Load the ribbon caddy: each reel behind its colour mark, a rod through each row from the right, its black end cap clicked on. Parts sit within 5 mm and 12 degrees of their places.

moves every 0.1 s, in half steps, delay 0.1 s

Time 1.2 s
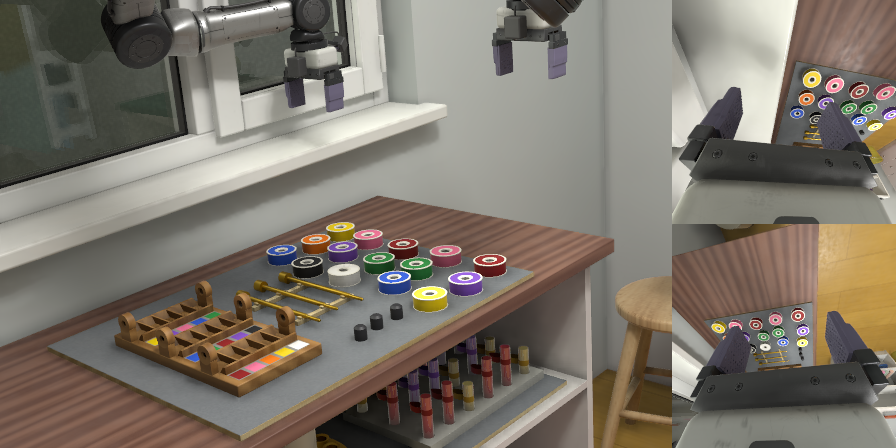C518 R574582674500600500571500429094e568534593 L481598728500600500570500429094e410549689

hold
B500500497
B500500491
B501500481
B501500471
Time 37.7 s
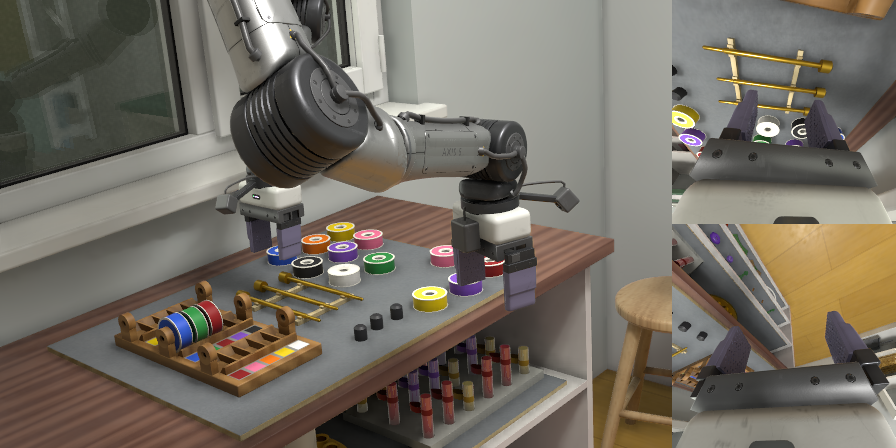C518 R536623542500600500543500410094e484551484 L464633628501600498432502574060e478549699

L539502569526500471500
L539502569527502469500
L540500567526502471500
L539500569526502471500e504494509
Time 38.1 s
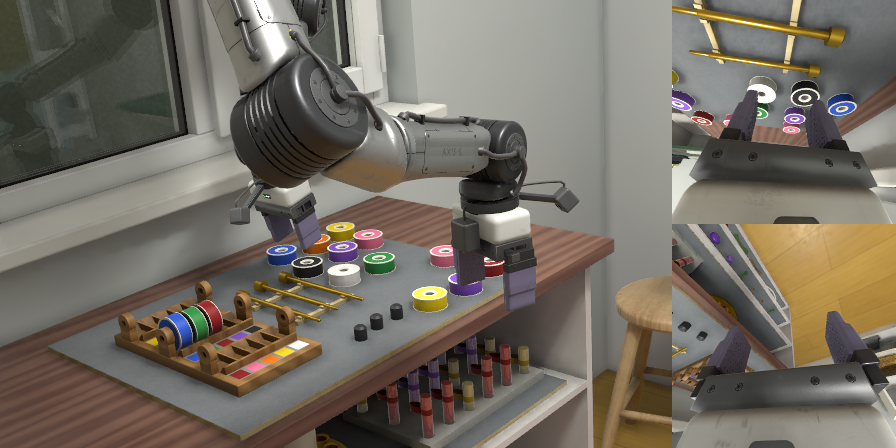C518 R536623542500600500543500410094e484551484 L472634643522596518434502575060e477547703

L539500569526502471500
L539498569526502471500
L539498569526500471500
L537500568526502471500
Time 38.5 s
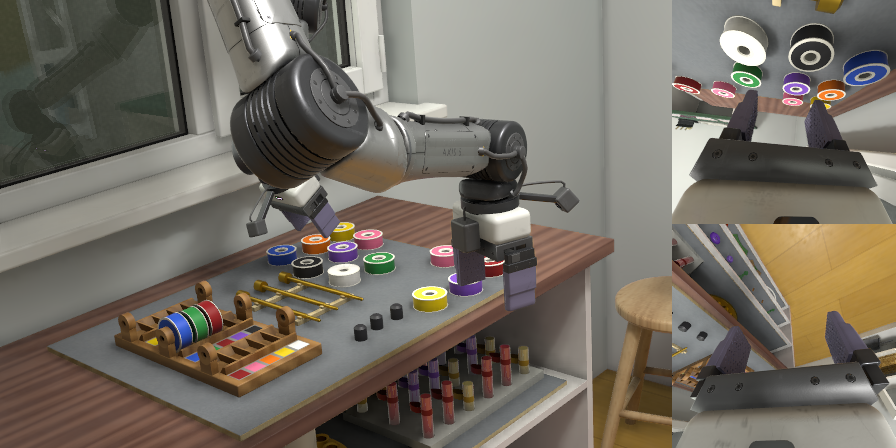C518 R536623542500600500543500410094e484551484 L480634658542584535435501576060e478545705

L535504563524502474500
L528514550519500480500
L519528532512500486500
L510534516506500492500
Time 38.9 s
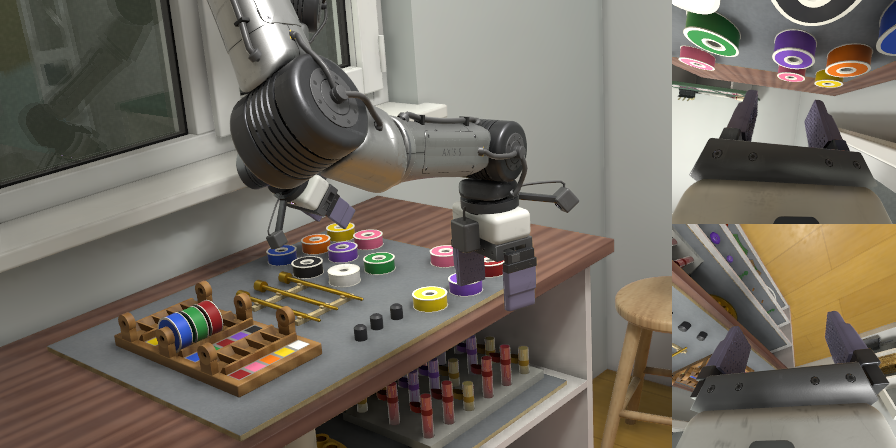C518 R536623542500600500543500410094e484551484 L488635671556568548436500576060e477545704

L502528505
L500516500
hold
hold
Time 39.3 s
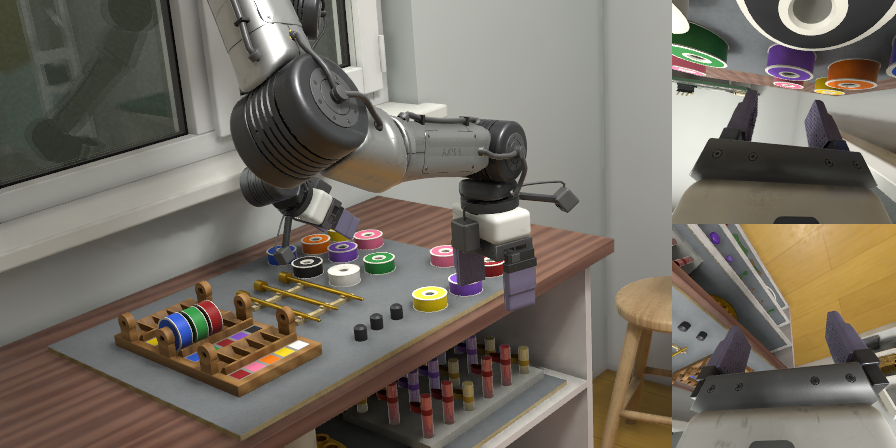C518 R536623542500600500543500410094e484551484 L489640673559564549436500576060e477548701

hold
L500516500
L499534502
L500542500
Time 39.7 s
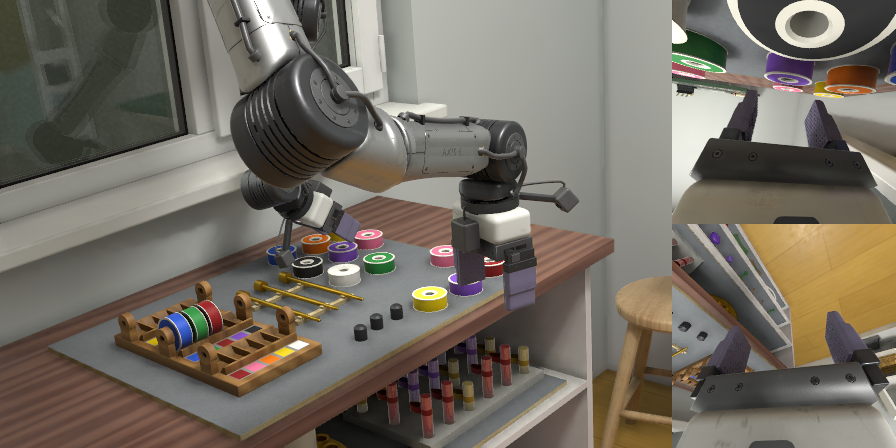C518 R536623542500600500543500410094e484551484 L489643673559564549436500576060e477549700

L500538500
L500530500
L500520500
L500510500
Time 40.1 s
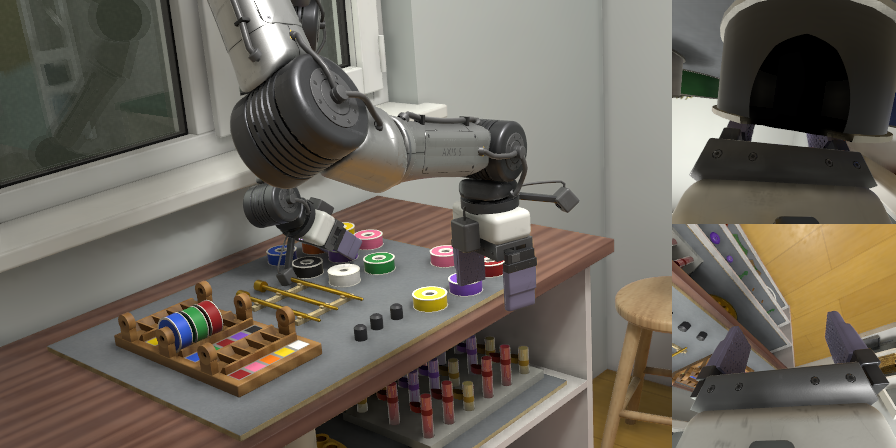C518 R536623542500600500543500410094e484551484 L489650673559564549436500576060e476553694

hold
hold
L500500500500500500489
hold
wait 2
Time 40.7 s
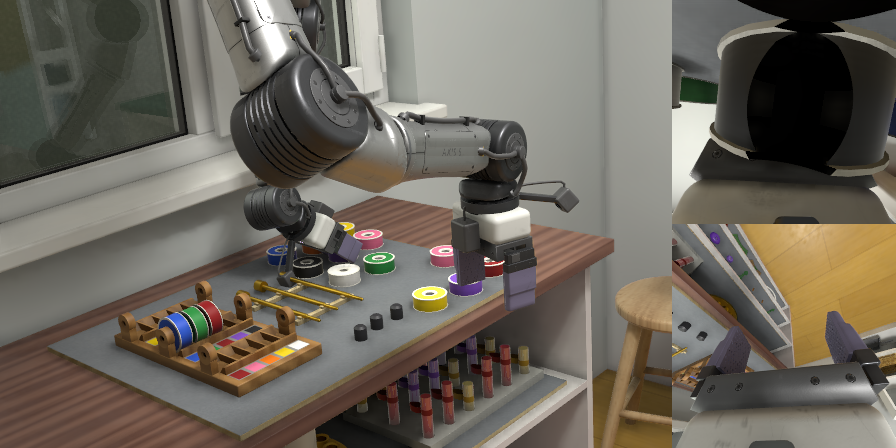C518 R536623542500600500543500410094e484551484 L489651673559564549436500576060e476553693

hold
hold
L498496499
L500482500500500500495
L498464499499500502500
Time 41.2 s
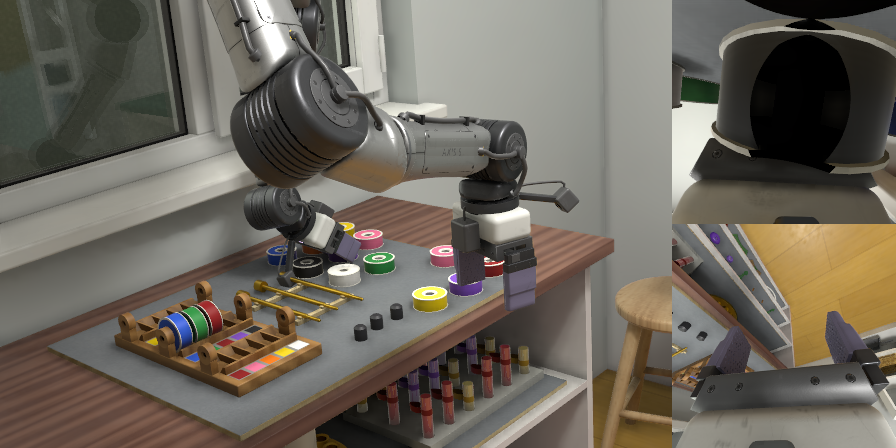C518 R536623542500600500543500410094e484551484 L489651673559564549436500576052e476553693

L493444487495500506500e513474540
L483436471490500511500
L474454453484500519500
L465476442478500525500
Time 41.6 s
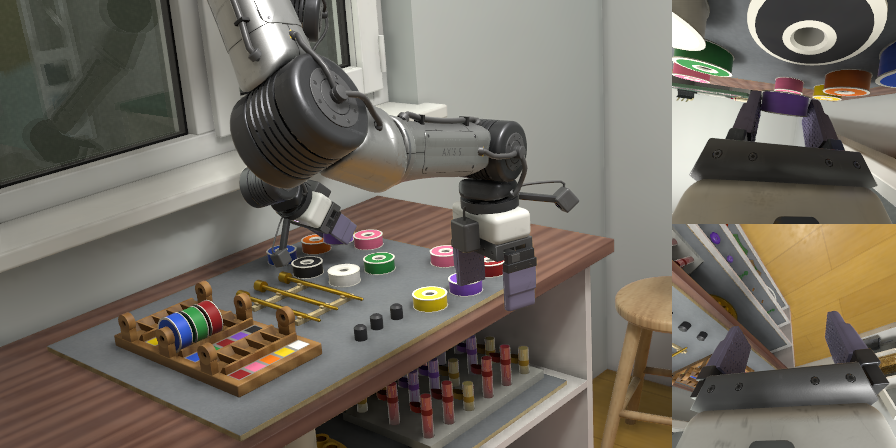C518 R536623542500600500543500410094e484551484 L487640670556569547435500576052e477548701

L463490436475498528500
L463494436474498529500
L465496437474498529500
L465496437475498528500
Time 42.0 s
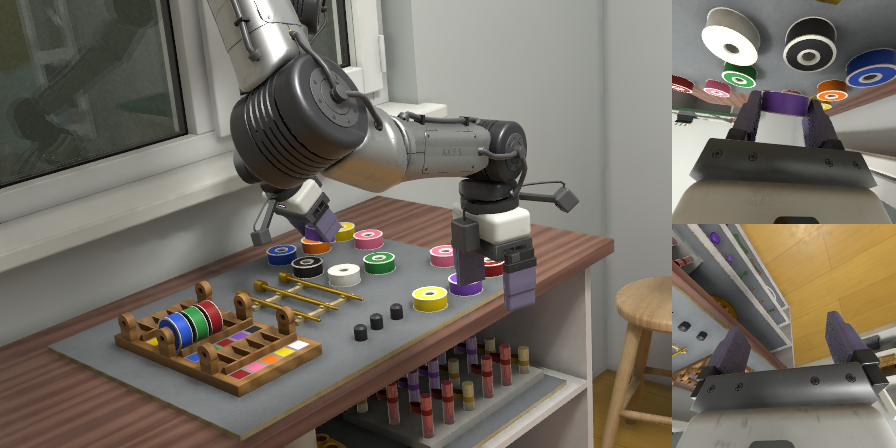C518 R536623542500600500543500410094e484551484 L480637657540585534435501576052e477546703

L463494436475498528500
L462492438474498529500
L464492439474498529500
L466494440475498528500
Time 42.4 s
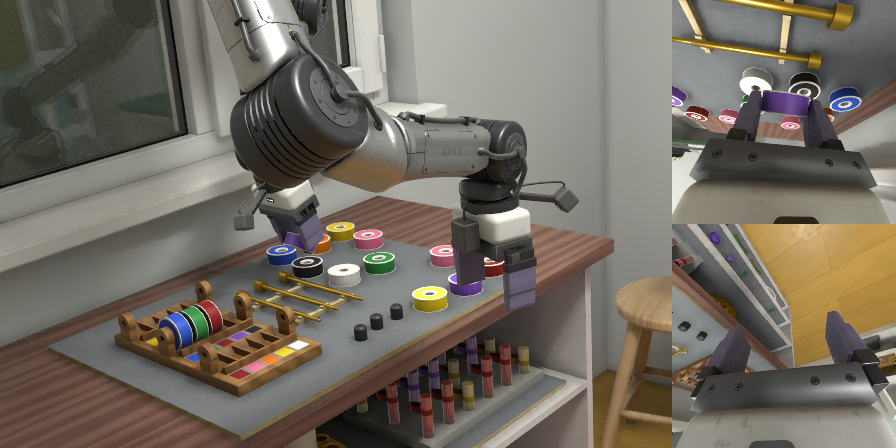C518 R536623542500600500543500410094e484551484 L473636645523595519433501575052e478547703

L464492439475498528500
L462492438475498528500
L462490438475500528500e515510488
L462490438474500529500
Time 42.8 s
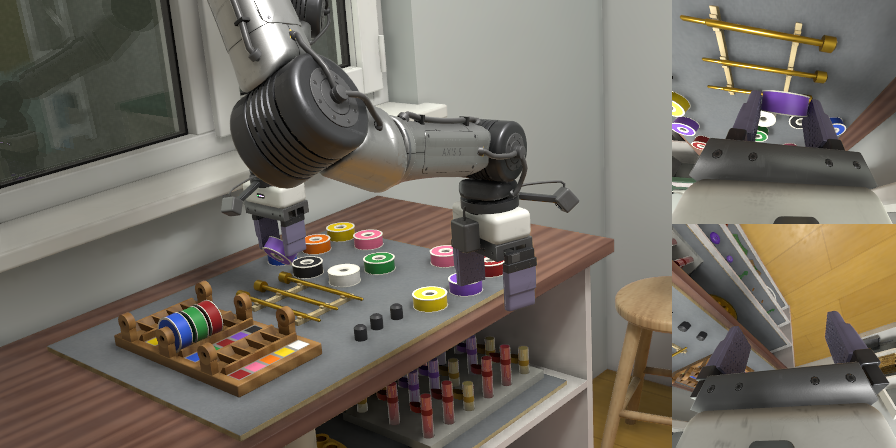C518 R536623542500600500543500410094e484551484 L464634631500600498432502573052e479548701

L465490437474498529500
L462490438474498529500
L461490435475498528500
L463490436475498528500
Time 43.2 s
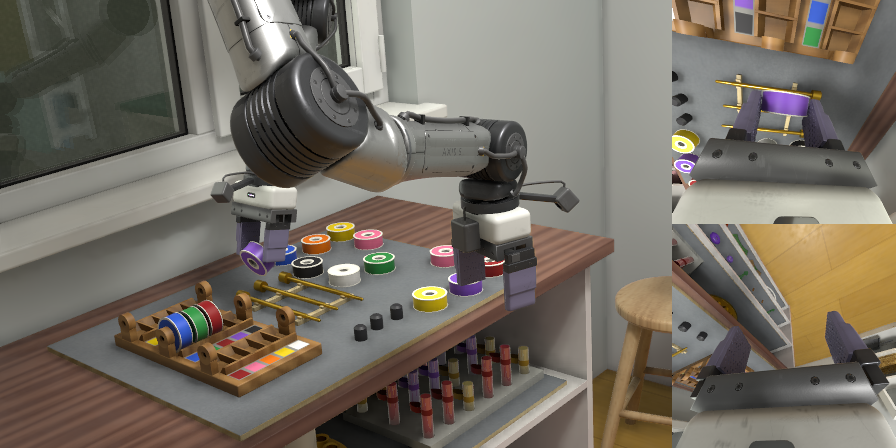C518 R536623542500600500543500410094e484551484 L456632617480596479431501572052e482551698

L460490437475498528500
L461496440476498528500
L462510447478500525500
L468526457483500520500
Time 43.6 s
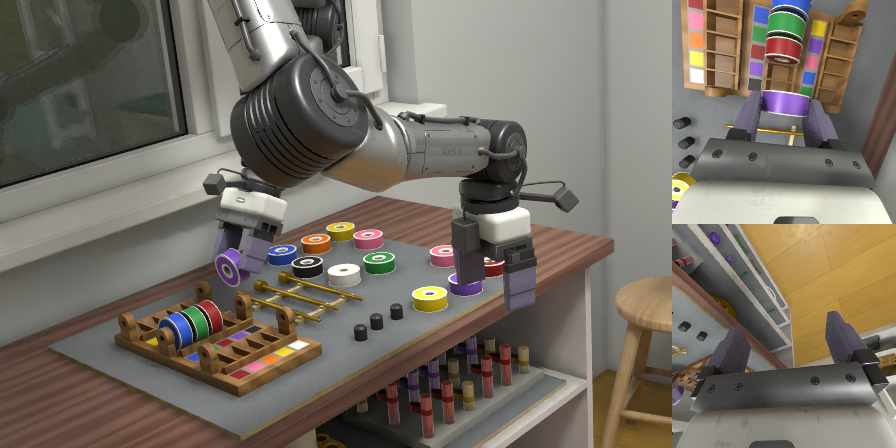C518 R536623542500600500543500410094e484551484 L448630603462584462430500571052e484555692

L480538474490500511500
L490542488495500504500
L496534498
L498522499
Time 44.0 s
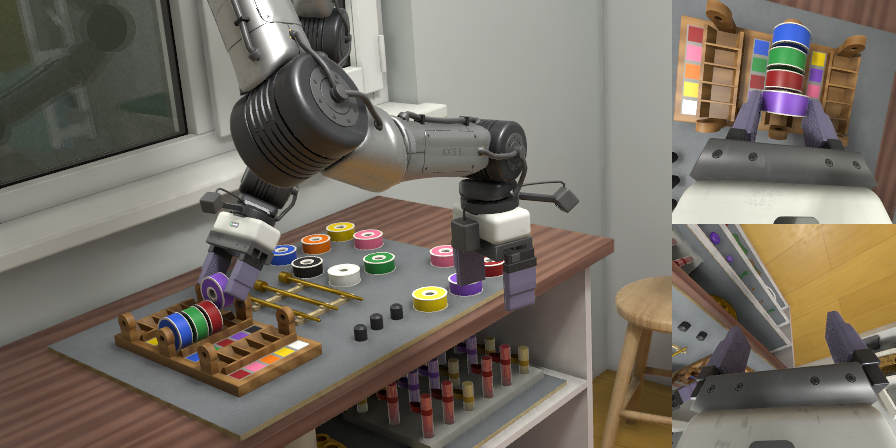C518 R536623542500600500543500410094e484551484 L443637597454576455430500571052e487559684

L500510500
hold
hold
L500506500
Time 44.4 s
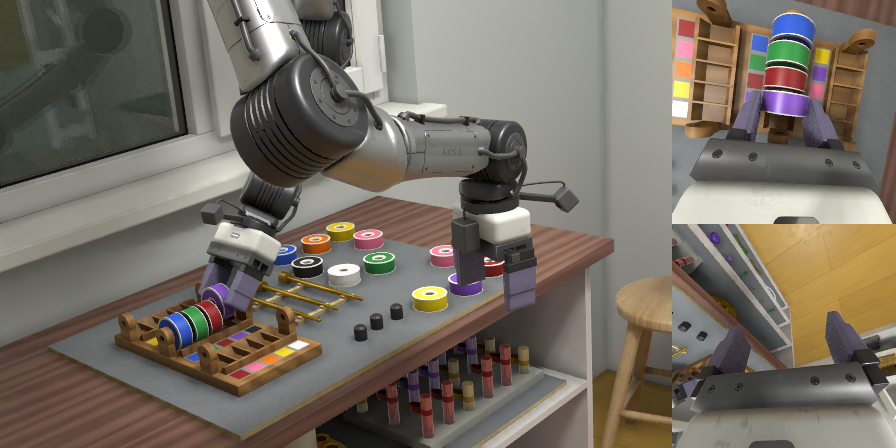C518 R536623542500600500543500410094e484551484 L443640597454576455430500571052e487560682

L500514500
L500516500
L500514500
L500512500
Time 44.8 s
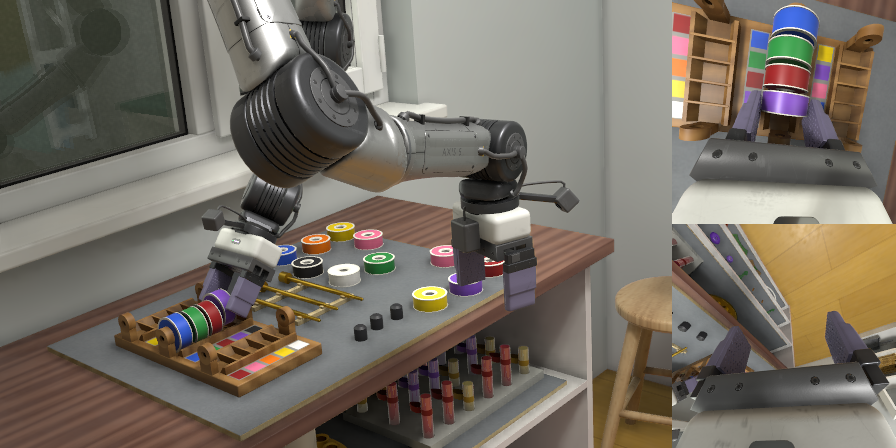C518 R536623542500600500543500410094e484551484 L443643597454576454430500571052e487560680

L500510500
hold
hold
hold
L500500500500500500510
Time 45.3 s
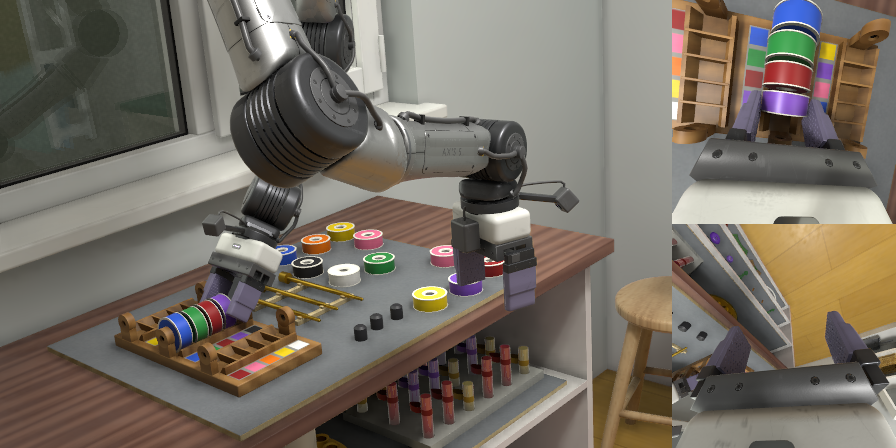C518 R536623542500600500543500410094e484551484 L443644597454576455430500571052e488561679

L500500500500500500508
hold
hold
hold
hold
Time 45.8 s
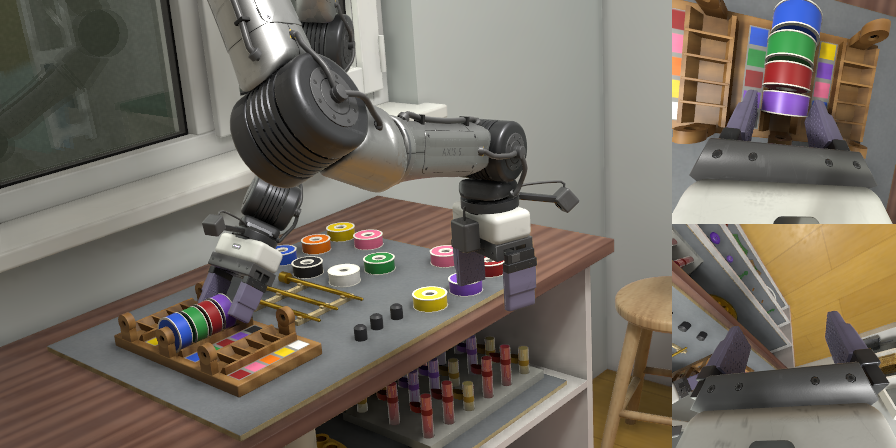C518 R536623542500600500543500410094e484551484 L443644597454576455430500571060e488561679

L501492503
L505474507
L512460515505500496500
L524456528514500487500
